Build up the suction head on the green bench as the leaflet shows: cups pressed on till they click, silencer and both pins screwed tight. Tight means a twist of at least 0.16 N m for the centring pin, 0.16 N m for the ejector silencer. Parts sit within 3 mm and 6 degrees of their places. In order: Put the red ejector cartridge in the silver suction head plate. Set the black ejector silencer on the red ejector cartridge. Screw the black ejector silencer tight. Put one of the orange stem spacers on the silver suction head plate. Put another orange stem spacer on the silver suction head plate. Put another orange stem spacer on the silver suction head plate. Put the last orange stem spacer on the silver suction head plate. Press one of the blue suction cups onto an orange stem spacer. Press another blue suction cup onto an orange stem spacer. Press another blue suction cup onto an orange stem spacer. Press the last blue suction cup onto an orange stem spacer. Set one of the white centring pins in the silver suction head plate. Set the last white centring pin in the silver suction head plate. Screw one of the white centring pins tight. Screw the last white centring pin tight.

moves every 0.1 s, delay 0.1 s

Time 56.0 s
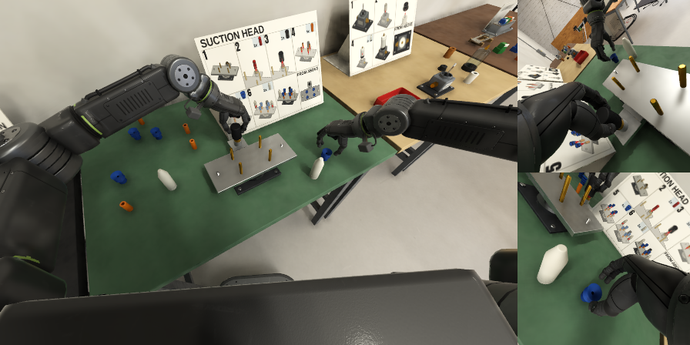C557 R553615346500600500428500569042t513512604i520566606m505567605r492534555l482533550e618548278 L483603352501600500404501473023t512479604i520444605m505442605r492464547l482465543e406565296

L499502499
L500501499
hold
L500501499
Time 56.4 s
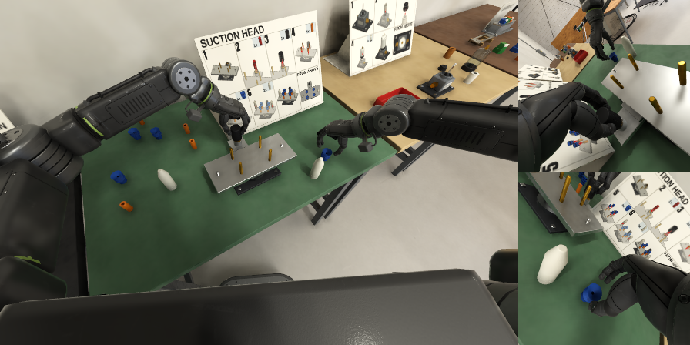C557 R553615346500600500428500569042t513512604i520566606m505567605r492534555l482533550e618548278 L483603352501600500404501473023t512479604i520444605m505442605r492464547l482465543e406566296

L499501499
L499502499
L499502499
hold
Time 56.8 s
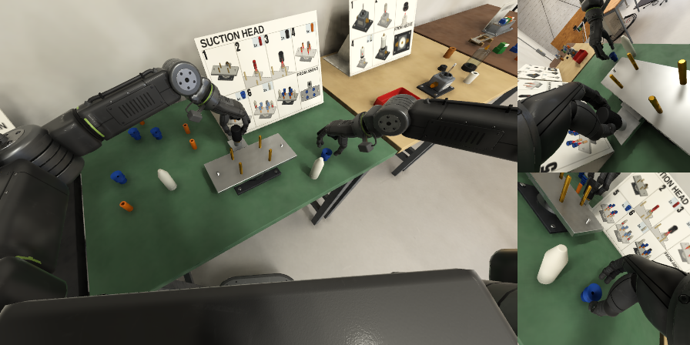C557 R553615346500600500428500569042t513512604i520566606m505567605r492534555l482533550e618548278 L483604352501600500404501473023t512478604i520444605m505442605r492464547l482465543e406566296

Lt502490498
Lt501492499i500504499m500505499
hold
Lt501490498i499505499
Lt501488497m500506498
L499500500500504500500t501494499i499503499m500503499
L498499501501511501500t500501500i501500500m500501500
L498499502501522502500m500499500
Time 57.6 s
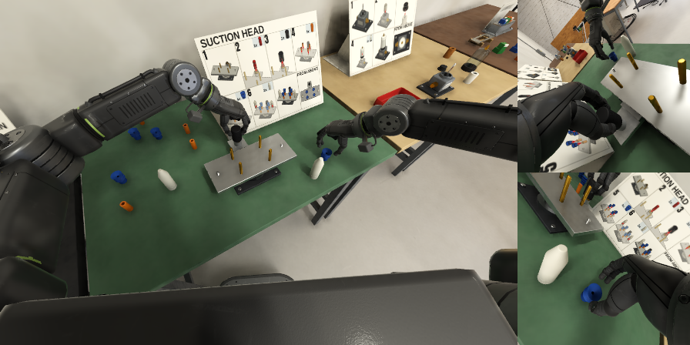C557 R553615346500600500428500569042t513512604i520566606m505567605r492534555l482533550e618548278 L483604353501600500403501475024t513479605i520443605m506442605r492464547l482465543e407566297

L499499502500534501500e524495514
L499500501500542501500i499501500e530483519
L499500500500546500500m500501500e535474521
L499499499500542500500t500506500i499496499m500495500e535472518
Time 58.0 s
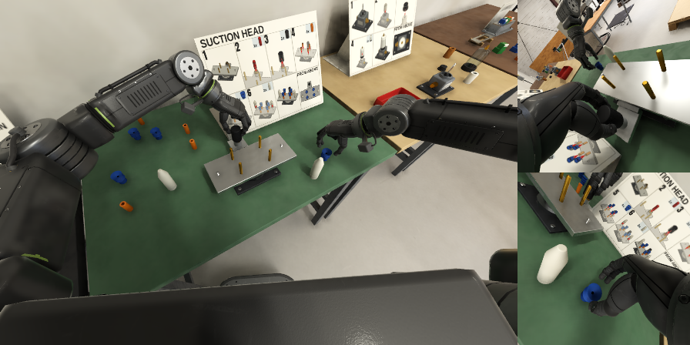C557 R553616346500600500428500569042t513512604i520566606m505567605r492534555l482533550e618548278 L482605353499600500401499514026t513480605i520441606m506441605r492464547l482465543e416562302

L499498499500532499500i499495499m500493500r500501504l500502502e530471514
L499497499501508500500i500494499r500501503l500502504e509470506
L499498499501476500500i500497500m500498500r500502506l500501503e481474495
L498499499501450501500t500494500i500504501m500505500r500501506l501500505
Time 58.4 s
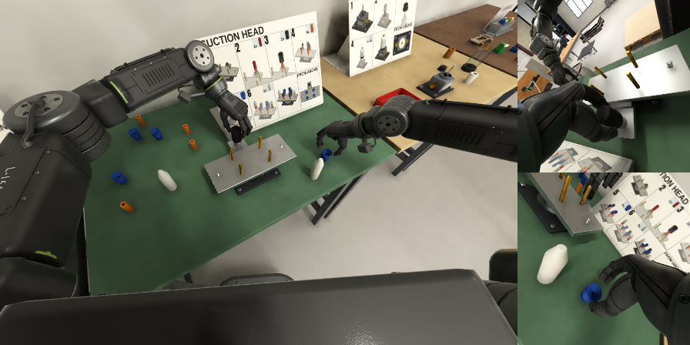C557 R553616346500600500428500569042t513512604i520566606m505567605r492534555l482533550e618548278 L483605353500600500409500541038t512485605i520435605m506435605r492465550l482467546e419552304

L498499497500435500500t500493500e457472479
L499498496500440498500i500505500m500506500
L501498496501456497500t500498499i500502499m500501499l500500501
L501498498501486498500t500495499i500504499m500502499r500500499e495490496
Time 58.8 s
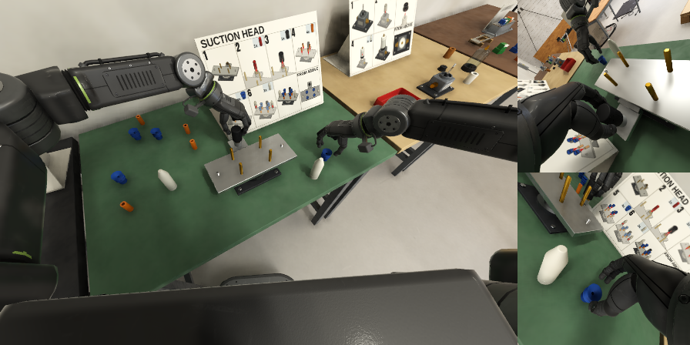C557 R553616346500600500428500569042t513512604i520566606m505567605r492534555l482533550e618548278 L482605353498600500403498476027t513479605i520439606m506440606r492466556l482467550e408543299

L500499500500522499500t501490497i499506499m499504498r500500497l500500498
L499499500500550500500t502486496i499506499m499506498
L500499500499564499500i499506499e540531521
L500499499499560498500t500495499i500504499m500502500
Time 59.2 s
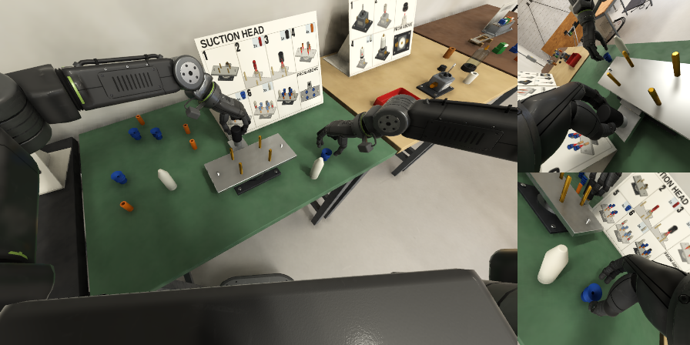C557 R553616346500600500428500569042t513512604i520566606m505567605r492534555l482533550e618548278 L482605354498600500400498491023t514477604i519440605m505442604r492466553l482467548e410547300

L501499498499545498500t499502501i500501500m501499501r500500501l500500501e541506517
L500499498500516499500t498503501i501500500m501498500
L499499498500482500500t499503500i500499500m500498500
L498499497500456501500t499503500i500498500m500497500r500500501
